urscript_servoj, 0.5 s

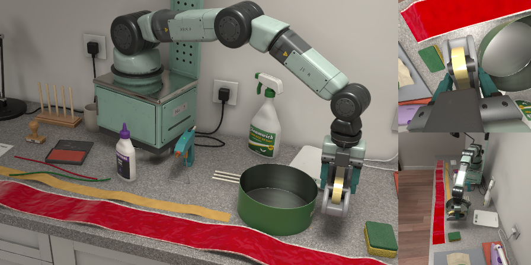R joints -85 69 3 49 -3 58 74, 38 641 134, -1 6 -100, 23 -97 -6, 61. Camera 1022 834 774, -75 -46 -48, -54 84 4
servoj([-1.4866, 1.2056, 0.0592, 0.8550, -0.0501, 1.0202, 1.2986])
rq_move(90)

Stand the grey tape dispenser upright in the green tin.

servoj([-1.4060, 0.8965, 0.1010, 1.4708, -0.1101, 0.7743, 1.0781])
rq_move(113)
